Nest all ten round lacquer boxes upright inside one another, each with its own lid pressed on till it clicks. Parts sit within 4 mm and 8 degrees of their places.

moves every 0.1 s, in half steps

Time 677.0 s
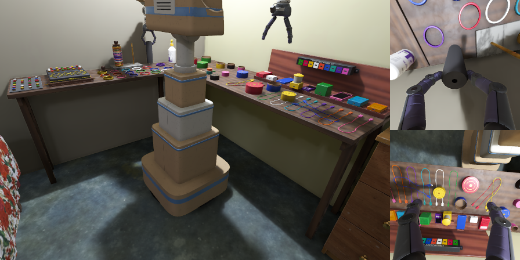C529 R595526530500600500439500579126t500426646i500574647e595441479 L403558708492598517409500458043t500530646i500470646e385471652

L521476454e484480481
Re500498504 L522488448e489468484
L520494451e490472485
L518496459e493486489
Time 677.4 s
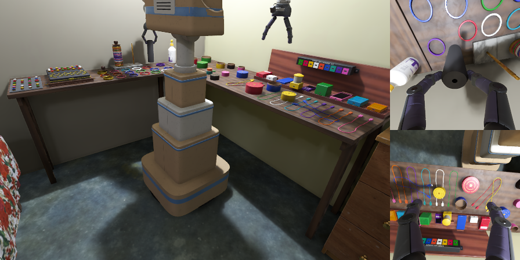C529 R595526530500600500439500579126t500426646i500574647e595441479 L408555698491598518409500458043t500530646i500470646e383467648

L512496472e495488492
L507496481e498488496
L503496490
hold
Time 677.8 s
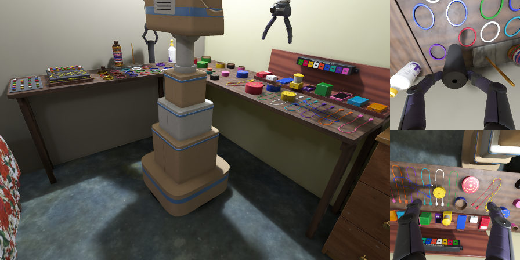C529 R595526530500600500439500579126t500426646i500574647e595441479 L410555694491598517409500458043t500530646i500470646e382465647

hold
hold
R499498497 B496499497
B489497492
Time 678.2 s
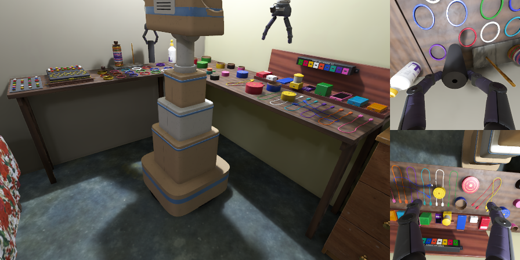C529 R595526530500600500439500579126t500426646i500574647e595441478 L410555694492598517409499458043t500530646i500470646e382465647

B482494486
B475491480
B468489473
B461488468
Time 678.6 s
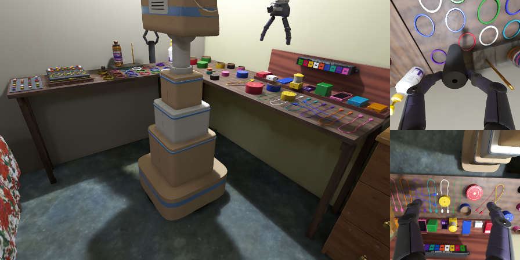C529 R587526514500600500444500583126t500426646i500574647e584441462 L412555688493598518407500464043t500530646i500470646e381465643

B454486464
B448484459
B445483456
B440482452
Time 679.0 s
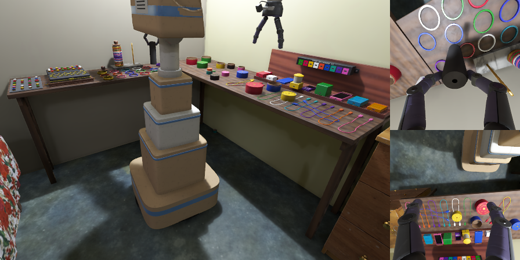C529 R568526482500600500454500589126t500426646i500574647e558441432 L416555677495598518403500475043t500530646i500470646e380465636

B439482451
B435481448
B434480448
B433480447
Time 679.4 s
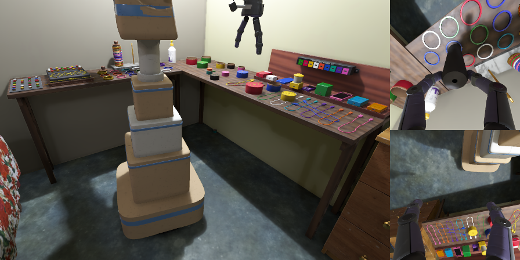C529 R538526447500600500469500595126t500426646i500574647e521441399 L419555663498598519400500491043t500530646i500470646e377465628

B432480446
B434480447
B436481449
B438482451
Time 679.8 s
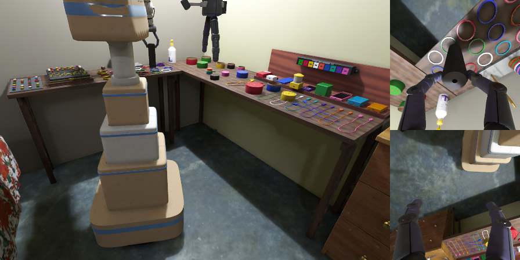C529 R502526415500600500485500599126t500426646i500574647e478441370 L419555647501598519400500507043t500530646i500470646e372465620

B442483453
B447484458
B451485461
B459487467
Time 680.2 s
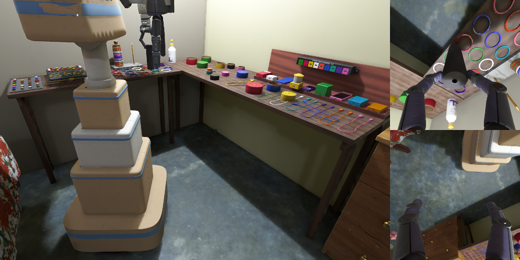C529 R469526393500600500498500600126t500426646i500574647e439441353 L417555635503598519402500520043t500530646i500470646e368465615

B464488471
B470490476
B477493481
B485495488
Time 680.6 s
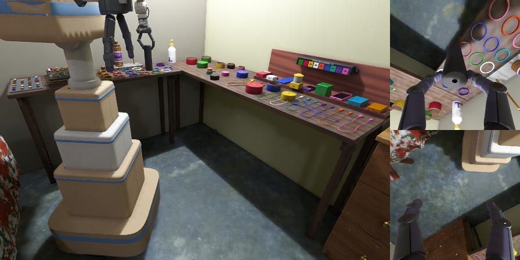C529 R449526383500600500506500600126t500426646i500574647e416441345 L416555628505598519404500527043t500530646i500470646e365465612

B492497494
hold
hold
hold
